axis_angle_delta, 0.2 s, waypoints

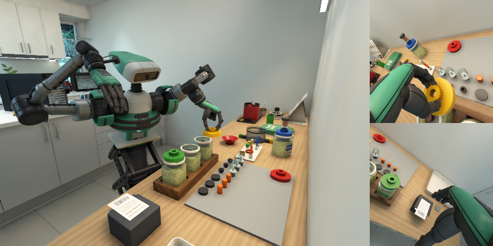R 424 -240 366, 0 -1 -100, 96 27 0, 96, tips 15 -12 123, 21 106 124, 4 106 125, -13 107 122, -28 104 102. L 518 173 227, 1 0 -100, -44 -90 -1, 30, tips 15 -24 124, 24 -68 125, 6 -69 125, -10 -43 56, -22 -42 51. Base. Camera 1115 -442 491, -77 58 -27, 61 79 -1

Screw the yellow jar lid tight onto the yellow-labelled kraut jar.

right position: 0.0 0.0 0.0
left position: -2.2 -5.1 -0.8; rotation: -0.04 0.05 1.00 7.1; gripper: 1.5; thumb: 0.2 -2.3 -0.7; index: -0.2 1.1 -0.3; middle: 0.0 1.1 -0.4; ring: 0.0 0.0 0.0; little: 0.1 0.1 0.1
base: 0.0 0.0 0.0
